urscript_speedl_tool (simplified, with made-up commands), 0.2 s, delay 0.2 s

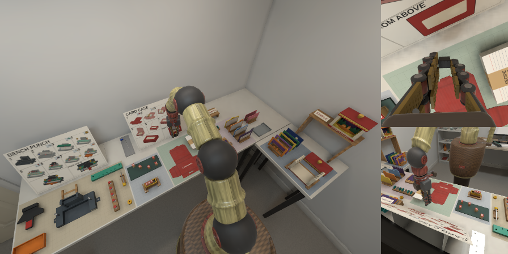R -113 925 712, 0 100 1, 99 0 14, 19. Camera 1007, 0 76 64, 100 0 0

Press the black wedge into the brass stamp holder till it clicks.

speedl(in_tool([-0.207, -0.178, -0.011, -0.06, 0.01, -1.63]), a=5)
rq_move(225)
